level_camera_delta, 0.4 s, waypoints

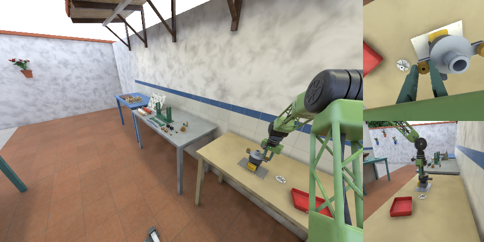R 598 611 650, 0 100 0, -58 0 81, 25. Base. Camera 740, 0 43 90, 100 0 0

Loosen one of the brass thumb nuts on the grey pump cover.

R500502499500423500490 B500500500
